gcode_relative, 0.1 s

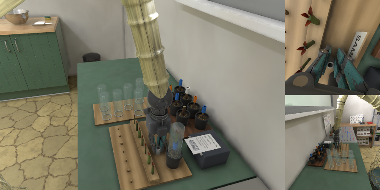R 608 -470 41, 1 0 -100, 81 -59 1, 18. Base. Camera 133 -760 644, 66 51 -55, 62 -79 1

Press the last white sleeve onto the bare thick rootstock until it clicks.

G91 G1 X0.0 Y0.0 Z0.0 A0.0 B0.0 C0.0 S0.0
